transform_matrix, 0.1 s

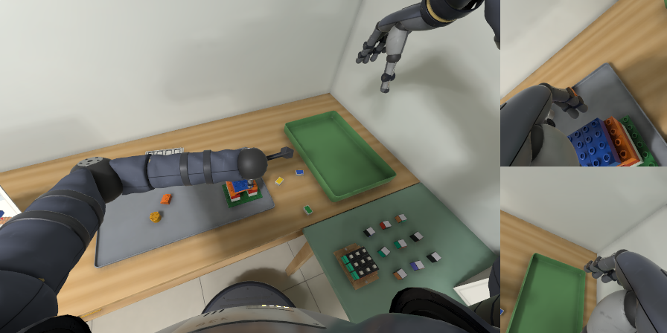R 533 -300 433, 0 0 -100, 100 0 0, 96, tips 15 -12 123, 21 106 124, 4 106 125, -13 107 122, -28 104 102. L 501 -14 113, 1 -2 -100, -96 -28 -1, 76, tips 15 -1 124, 23 -92 126, 6 -92 125, -10 -40 66, -22 -40 59. Camera 124 -5 666, 59 -4 -81, -7 -100 0
right matrix: -0.001 1.000 -0.001 0.533 1.000 0.001 0.000 -0.300 0.000 -0.001 -1.000 0.433; gripper: 0.096; thumb: 0.015 -0.012 0.123; index: 0.021 0.106 0.124; middle: 0.004 0.106 0.125; ring: -0.013 0.107 0.122; little: -0.028 0.104 0.102
left matrix: 0.280 -0.960 0.011 0.501 -0.960 -0.280 -0.017 -0.014 0.019 -0.006 -1.000 0.113; gripper: 0.076; thumb: 0.015 -0.001 0.124; index: 0.023 -0.092 0.126; middle: 0.006 -0.092 0.125; ring: -0.010 -0.040 0.066; little: -0.022 -0.040 0.059

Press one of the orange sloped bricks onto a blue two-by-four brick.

right matrix: 0.001 1.000 0.000 0.532 1.000 -0.001 0.000 -0.299 0.000 0.000 -1.000 0.433
left matrix: 0.284 -0.959 0.011 0.505 -0.959 -0.284 -0.017 -0.012 0.019 -0.006 -1.000 0.115; gripper: 0.063; thumb: 0.015 -0.010 0.124; index: 0.023 -0.085 0.126; middle: 0.006 -0.084 0.125; ring: -0.010 -0.041 0.066; little: -0.021 -0.039 0.059
